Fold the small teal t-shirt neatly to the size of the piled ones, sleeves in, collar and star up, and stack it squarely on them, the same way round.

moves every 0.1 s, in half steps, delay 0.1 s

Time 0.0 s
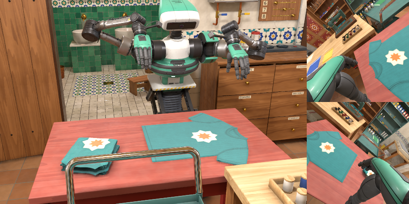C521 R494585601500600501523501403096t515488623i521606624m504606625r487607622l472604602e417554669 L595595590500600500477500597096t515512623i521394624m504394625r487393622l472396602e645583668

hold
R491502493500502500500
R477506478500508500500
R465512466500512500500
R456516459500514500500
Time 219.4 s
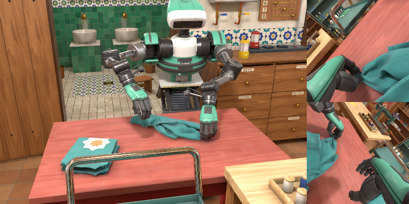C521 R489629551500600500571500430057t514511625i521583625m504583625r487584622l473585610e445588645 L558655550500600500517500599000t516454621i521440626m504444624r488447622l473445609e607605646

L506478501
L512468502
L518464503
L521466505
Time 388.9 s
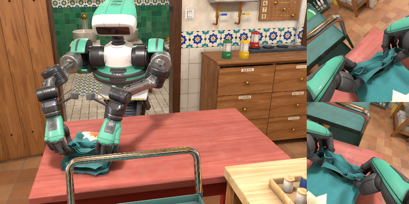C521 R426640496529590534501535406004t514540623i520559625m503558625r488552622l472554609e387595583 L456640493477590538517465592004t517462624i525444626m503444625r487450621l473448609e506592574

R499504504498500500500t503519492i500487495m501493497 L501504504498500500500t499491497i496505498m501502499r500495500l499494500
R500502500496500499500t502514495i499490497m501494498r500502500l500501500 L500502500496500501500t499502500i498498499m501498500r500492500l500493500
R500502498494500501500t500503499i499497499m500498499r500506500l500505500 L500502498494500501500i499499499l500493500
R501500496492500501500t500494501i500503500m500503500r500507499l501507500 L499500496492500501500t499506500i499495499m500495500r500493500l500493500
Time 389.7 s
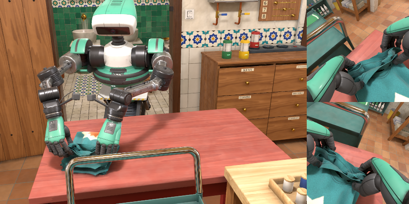C521 R426641495528592527501528404014t515533625i521562625m504561626r488561621l472562609e383596585 L455641492477592531517472594017t515469624i521437625m504437625r487439621l472436609e512594575

R501498496490500500500t500499500i500501500m500501500r500502500l500502500 L499498494490500500500t500502500i500498500m500498500r500496500l500496500
R501498496490500500500t500496500i500506500m500506500r500507500l500507500 L501498496490500500500t500505500i500495500m500494500r500494500l500494500
R501496494490500500500t500499500i500502500m500502500r500502500l500502500 L499498496490500502500t500502500i500498500m500498500r500498500l500498500
R501498496490500500500t500494500i500507500m500507500r500507500l500507500 L501498496490500502500t500506500i500494500m500494500r500494500l500494500
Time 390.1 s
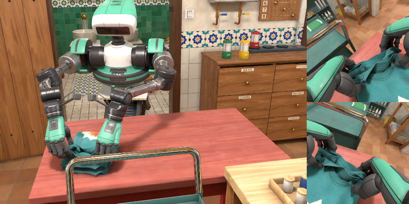C521 R426641493527594520500521402025t515526625i521566626m504566625r488567621l472569609e380598586 L455641491476594525517479596027t515474624i521432625m504432625r487432621l472430609e515594575

R501498496490500500500t500499500i500501500m500502500r500501500l500501500 L499498496490500500500t500502500i500498500m500498500r500498500l500498500
R499498496488500500500t500494500i500506500m500506500r500506500l500506500 L499498496488500500500t500507500i500494500m500494500r500494500l500494500
R499498496488500500500t500499500i500501500m500501500r500501500l500501500 L499498496488500500500t500502500i500498500m500498500r500498500l500498500
R501498494488500500500t500493500i500507500m500506500r500507500l500507500 L499496496490500500500t501507500i500494500m500494500r500493500l500494500
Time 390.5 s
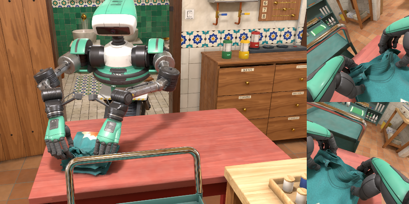C521 R426641492527595513500513401034t515522625i521571626m504571625r487572621l472574609e377599587 L455641489476595517517487598036t514478624i521428625m504427625r487427621l472425609e519595575

R501496494490500500500t500499500i500501500m500501500r500501500l500501500 L499494496490500500500t501502500i500498500m500498500r501498500l500498500
R501496496490500500500t500494500i500506500m500506500r500506500l500506500 L501496494490500502500t500507500i500494500m500494500r501494500l501495500
R501496496490500500500t500499500i500501500m500501500r500501500l500501500 L499496496490500502500t500502500i500498500m500498500r500499500l500498500
R501496496490500500500t500493500i500506500m500507500r500506500l500506500 L499498496490500500500t500507500i500494500m500494500r500494500l500493500
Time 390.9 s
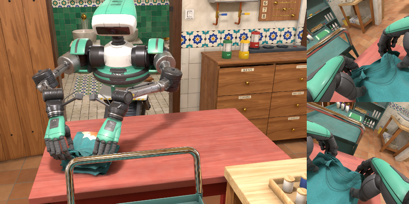C521 R426640490527596505500505400045t515517625i521577626m504577626r487578622l472580609e374601588 L455640488475596509517495598049t515485624i521421625m504421626r488421622l473419609e523597576

R499496496490500502500t500498500i500501500m500501500r500501500l501501500 L499496496488500500500t500502500i500498500m500498500r500498500l500498500
R501496496488500502500t500494500i500506500m500506500r500506500l501506500 L501498496488500500500t500507500i500494500m500494500r500493500l500494500
R501496496490500500500t500492500i500508500m500507500r500508500 L498496498490500500500t500506500i500494500m500494500r500494500l500495500
R500496498494500499500 L498498498494500501500t500505500
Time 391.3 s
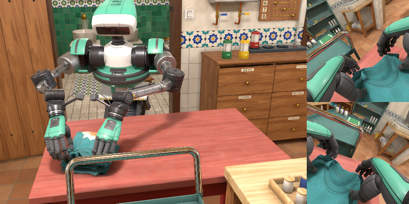C521 R426640489525597498500498400052t515513625i521580626m504580626r487581622l473583609e372601589 L455640487474597502517503598057t515489624i521417625m504417626r488417622l472415609e525597576

L500498498
Rl500501500
hold
Rl500501500
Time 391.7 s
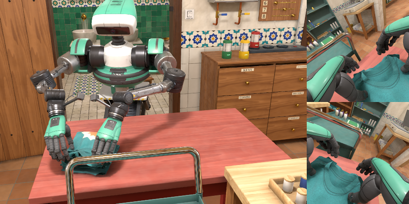C521 R426639489526597495500495400067t515506625i522588626m504587626r487588622l473588609e372602589 L454640486474597499517505598067t515494625i521412625m504412625r488412622l472410609e525598577

Rl500502500
Rm500502500r500501500l500503499
R500490500 L500490500t500501500i500499500m500499500r500499500l500499500
R500478502t500499500i499501500r500501500 L500476502m500499500
R499466504t500498500i499502500m500501500r500501500l499503499 L501464504t500502500i500498500m500498500r500498500l500498499
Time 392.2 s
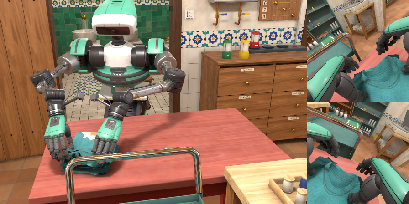C521 R426638489526597495500495400068t515505625i521588626m504589626r487589622l473588609e372601589 L454637486474597499517505598068t515494625i521412625m504412625r488411622l472410609e526597577

R499460506i500502500r500501500 L501462504t500501500i500499500m500499500r500499500l500499500
R499464506498500502500t500497500i500503500m500502500r500503500l499505498 L503464507t500503500i500497500m500497500r500497500l500496499
R499472508498498502500t500498500i500502500r500502500l500504499 L503470509498502500500t500501500i500499500m500499500r500499500l500497499
R496478512495494503500t500497500i500503500m500503500r500503500l500505498 L506478511494506497500t500503500i500497500m500497500r500497500l500496499
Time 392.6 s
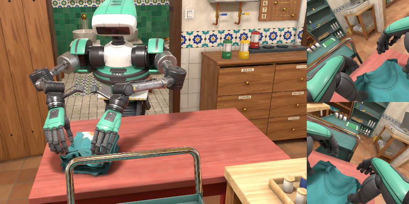C521 R426631490525597494501494400073t515503625i521591626m504590626r487591622l473591609e370599589 L455630487474597499518506598072t515497625i521409625m504409625r487409622l473408608e527594577

R493480517491492505500 L510484516490510496500t500501500i500499500m500499500r500499500l500498499
R490484525487488506500t500497500i500503500m500504500r500503500l500503499 L512486524486512496500t500504500i500496500m500496500r500496500l500496498e541494510
R489488533487486506500m500502500 L515488531486512496500t500501500i500499500m500499500r500499500l500498499
R486490536487486508500t501497500i500503500m500504500r500504500l500503499 L519488533487512494500t500505500i500496500m500496500r500496500l499494498
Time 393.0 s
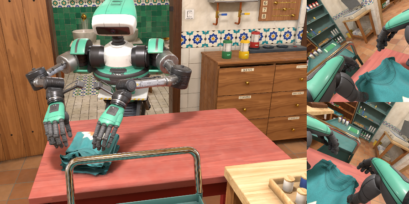C521 R425628493522597489508487401079t514500625i521594626m504594626r487594622l473595607e366599592 L457628491476597493524513596078t515499625i521407625m504407626r487406622l473408608e532594578

R486492538489488508500m500502500r500502500l500501499e455498527 L521490536487514494500t500501500i500499500m500499500r500499500l499496499
R486494536489488506500t500496500i500503500m500504500r500504500l500503499 L519492535486514496500t500504500i500496500m500496500r500495500l499494497
R488494537487486506500t500498500m500502500r500502500l499502499 L517496535486514496500t500501500i500499500m500499500r500498500l500497499
R491498533487486506500t500497500i500503500m500504500r500504500l499505498 L513498530487514494500t500504500i500496500m500495500r500496500l500496498
